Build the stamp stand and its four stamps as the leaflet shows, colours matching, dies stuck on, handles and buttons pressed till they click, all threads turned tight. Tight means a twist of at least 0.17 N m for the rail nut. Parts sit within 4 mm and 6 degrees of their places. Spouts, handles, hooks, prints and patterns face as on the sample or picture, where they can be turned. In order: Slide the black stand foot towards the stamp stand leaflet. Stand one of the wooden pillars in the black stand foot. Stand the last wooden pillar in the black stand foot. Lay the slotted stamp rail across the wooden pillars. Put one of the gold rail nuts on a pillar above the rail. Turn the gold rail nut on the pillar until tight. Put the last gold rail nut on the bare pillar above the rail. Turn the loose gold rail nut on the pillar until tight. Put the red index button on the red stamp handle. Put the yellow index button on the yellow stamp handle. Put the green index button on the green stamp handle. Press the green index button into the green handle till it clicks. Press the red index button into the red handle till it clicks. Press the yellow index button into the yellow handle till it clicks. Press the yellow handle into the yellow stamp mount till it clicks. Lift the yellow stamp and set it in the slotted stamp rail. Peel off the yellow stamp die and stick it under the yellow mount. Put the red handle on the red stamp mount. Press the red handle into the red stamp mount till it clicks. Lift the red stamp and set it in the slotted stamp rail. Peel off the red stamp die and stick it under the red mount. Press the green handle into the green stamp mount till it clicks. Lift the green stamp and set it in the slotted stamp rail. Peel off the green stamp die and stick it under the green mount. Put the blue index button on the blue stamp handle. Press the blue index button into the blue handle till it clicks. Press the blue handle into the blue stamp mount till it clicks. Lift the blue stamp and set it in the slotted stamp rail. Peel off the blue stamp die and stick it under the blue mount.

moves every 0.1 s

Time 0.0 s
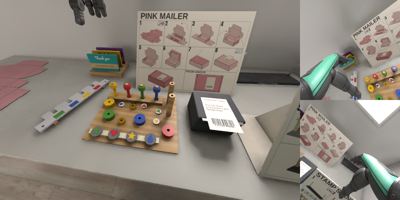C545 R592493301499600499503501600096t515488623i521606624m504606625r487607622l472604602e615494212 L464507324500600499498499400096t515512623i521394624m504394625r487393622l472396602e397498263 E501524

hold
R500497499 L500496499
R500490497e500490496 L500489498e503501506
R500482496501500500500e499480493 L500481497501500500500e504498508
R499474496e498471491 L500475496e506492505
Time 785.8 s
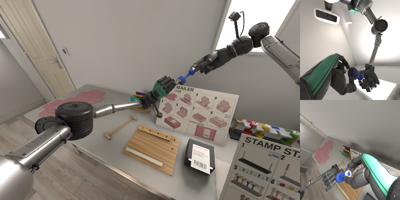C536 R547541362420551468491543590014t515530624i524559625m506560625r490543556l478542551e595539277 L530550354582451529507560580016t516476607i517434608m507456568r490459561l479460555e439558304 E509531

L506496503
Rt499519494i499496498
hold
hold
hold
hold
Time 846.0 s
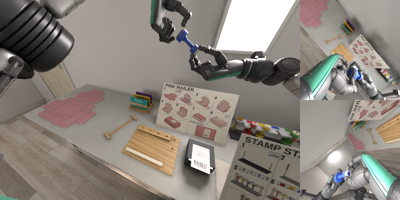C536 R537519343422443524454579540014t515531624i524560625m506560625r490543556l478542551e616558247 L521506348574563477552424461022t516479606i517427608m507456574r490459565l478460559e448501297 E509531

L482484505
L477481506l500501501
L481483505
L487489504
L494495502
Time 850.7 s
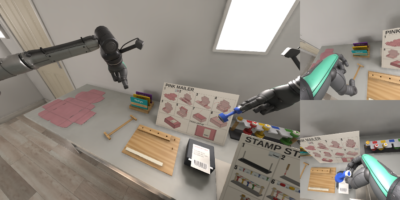C536 R589568326425566496550560563014t515530624i524559625m505560625r490543556l478542551e624545229 L469560358514598488523485404028t516483606i516423608m507456574r490460566l479461560e398524291 E509531

R526511498503496483500
R526512497504496482500
R526512497504496482500
R526512497504496482500
R526511497503496482500t500516495
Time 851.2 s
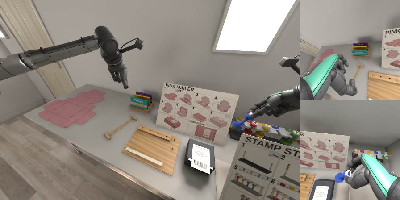C536 R604575324450587496560538570014t515530624i524559625m505560625r490543556l478542551e624543225 L469560358514598488523485404028t516483606i516423608m507456574r490460566l479461560e398524291 E509531

R525512497503496482500
R526512497504496482500
R526512497504496483500
R526512497504496483500
R526513497504496483500
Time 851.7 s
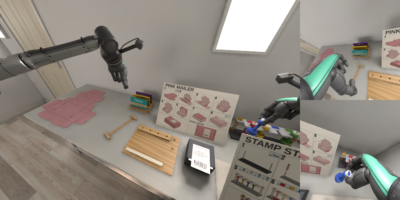C536 R619582323480598500563513577014t515530624i524559625m505560625r490543556l478542551e625541219 L469560358514598488523485404028t516483606i516423608m507456574r490460566l479461560e398524291 E509531

R526514497503497483500
R529514497503497486500
R532515497502498489500
R535516497502499492500
R536516497501499495500
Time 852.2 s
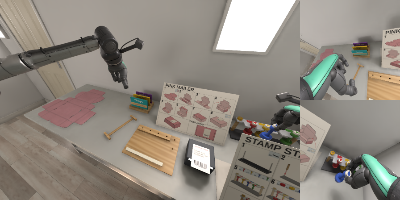C536 R636590322503600504560495580014t515530624i524559625m505560625r490543556l478542551e625539214 L469560358514598488523485404028t516483606i516423608m507456574r490460566l479461560e398524291 E509531

R539517497
R540516498
R538516498
R534514497
R525510498501500499500t499517495
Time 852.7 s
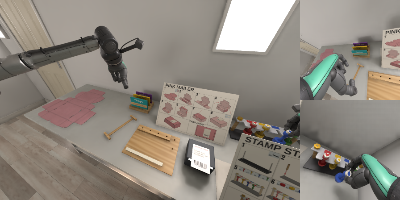C536 R656599320504600504559495580014t515530624i524559625m505560625r490543556l478542551e625540215 L469560358514598488523485404028t516483606i516423608m507456574r490460566l479461560e398524291 E509531

R515506499
R506503499
R502500500
hold
hold
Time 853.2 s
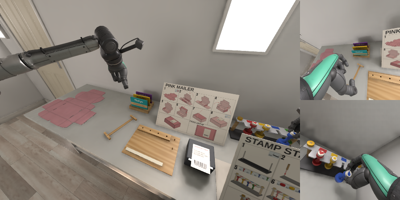C536 R660600320505600504559493580014t514530624i524559625m505560625r490543556l478542551e625541216 L469560358514598488523485404028t516483606i516423608m507456574r490460566l479461560e398524291 E509531

hold
R500505501500501500500
R501512503499502501500
R503518508
R505519514499502501500e498513518
R508513518e497514522
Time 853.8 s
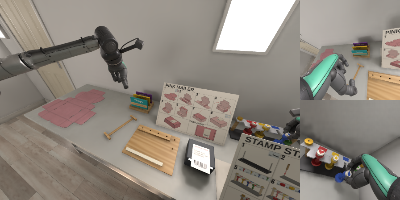C536 R661607323504600503561495579014t514530624i524559625m505560625r490543556l478542551e624545221 L469560358514598488523485404028t516483606i516423608m507456574r490460566l479461560e398524291 E509531

R509504521e497512526
R508501520500500500500
R507500518
R505502511
R502504504t502517495
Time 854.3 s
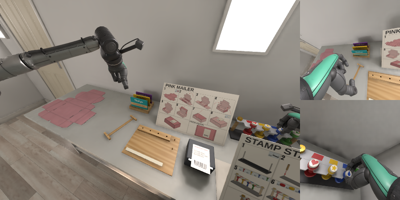C536 R665609333503600502562496579014t514530624i524558625m505560625r490543556l478542551e622550231 L469560358514598488523485404028t516483606i516423608m507456574r490460566l479461560e398524291 E509531

hold
hold
hold
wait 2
R500502500t501509498i499497499m500492496
R500500500t500499500i500499500m500499500
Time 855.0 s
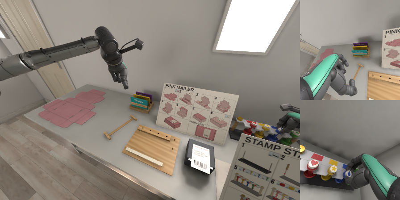C536 R665609333504600503562496579014t514530624i524559625m505560625r490543556l478542551e622551232 L469560358514598488523485404028t516483606i516423608m507456574r490460566l479461560e398524291 E509531

Ri500501500m500501500
Rt500499500i500502500m500502500
Rt500498500i500503500m500503500
Rt500497500i500503500m500503500
Rt501495500i500508500m500507500r500499504l500499503
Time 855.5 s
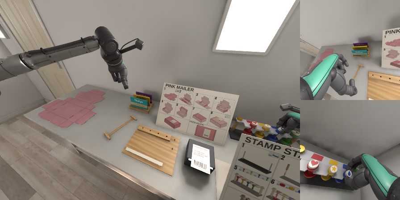C536 R665609333504600503562496579021t514526624i524562625m505563625r490543556l478542551e622551232 L469560358514598488523485404028t516483606i516423608m507456574r490460566l479461560e398524291 E509531

Rt501497500m501506500
Rt501500500r500498507l501498506
Rr500500504
R500498500m500501500r500500503l500500503
R500494500r500500502l500500502
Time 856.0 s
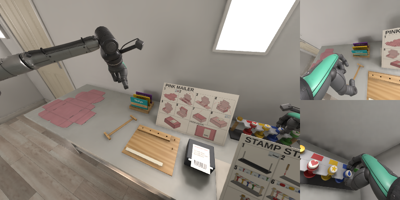C536 R665609333504600503562496579029t515525624i524569625m506569625r490542563l479540557e622551232 L469560358514598488523485404028t516483606i516423608m507456574r490460566l479461560e398524291 E509531

R500487499l500500502
R500476498
R500465495t500496500i500503500m500503500r500499501
R498460487t500491500i500509500m500509500
R497459478t500486500i500514500m500514500r500499501
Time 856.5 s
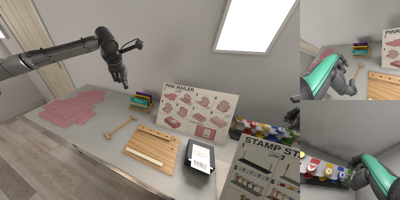C536 R665595330504600503562495579037t515521624i524573625m506573625r490540565l479539559e624546228 L469560358514598488523485404028t516483606i516423608m507456574r490460566l479461560e398524291 E509531

R496460470t500488500i500512500m500512500
R495462465
R495464463
R495466465
R495470469
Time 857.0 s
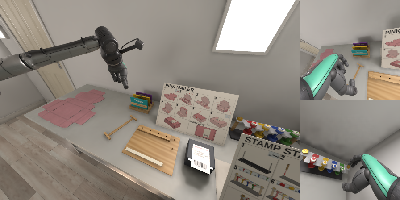C536 R663576313504600503562495578060t515509624i524584625m506585625r490540566l479540559e624535210 L469560358514598488523485404028t516483606i516423608m507456574r490460566l479461560e398524291 E509531

R496475475
R497483483
R499490489
R500496495
R500498499499500500500
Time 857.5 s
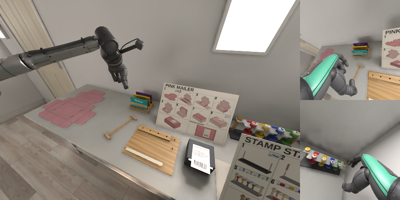C536 R662568305503600503562495578060t515509624i524584625m506585625r490540566l479540559e623530202 L469560358514598488523485404028t516483606i516423608m507456574r490460566l479461560e398524291 E509531

hold
hold
hold
hold
hold
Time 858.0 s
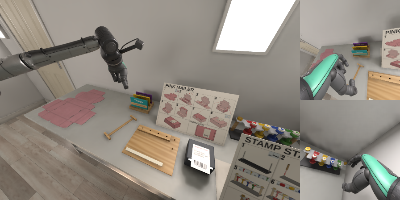C536 R661568305503600502562496579060t515509624i524584625m506585625r490540566l479540559e623530203 L469560358514598488523485404028t516483606i516423608m507456574r490460566l479461560e398524291 E509531

hold
hold
hold
hold
hold
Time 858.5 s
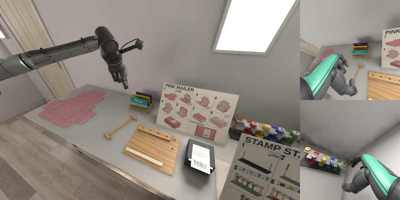C536 R661568305503600502562496579060t515509624i524584625m506585625r490540566l479540559e623530203 L469560358514598488523485404028t516483606i516423608m507456574r490460566l479461560e398524291 E509531

done
